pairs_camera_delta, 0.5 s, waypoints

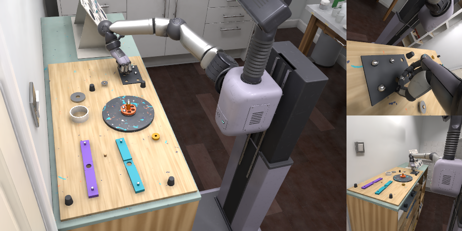R -215 -186 1467, -9 73 67, 73 51 -45, 3, tips 14 27 90, 15 49 92, 6 37 55, -8 35 49. Base. Camera 898, 9 -73 -67

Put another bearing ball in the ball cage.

position x=+22 y=+32 z=-98 rotation rx=+2.4 ry=-20.1 rz=-18.4 grip=-3 thumb thumb_x=+0 thumb_y=+3 thumb_z=-1 index index_x=+1 index_y=-3 index_z=-2 middle middle_x=+0 middle_y=+0 middle_z=+0 ring ring_x=+0 ring_y=+0 ring_z=+0 | base forward=+0 left=+0 turn_left=+0.0
